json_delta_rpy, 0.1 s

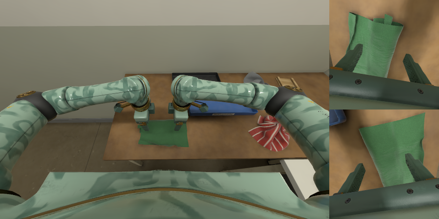R 374 -54 84, -1 5 -100, -100 -1 1, 83. L 372 80 84, -1 -6 -100, 100 -1 -1, 84. Base. Head 0 58. Camera 140 0 547, 53 0 -85, 0 -100 0

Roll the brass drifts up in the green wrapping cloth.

{"right": {"position": {"x": 1.4, "y": 0.1, "z": -11.9}, "rotation": {"roll": -0.5, "pitch": 0.0, "yaw": 0.0}, "grip": 0.79}, "left": {"position": {"x": 0.7, "y": -0.5, "z": -11.9}, "grip": 0.80}}
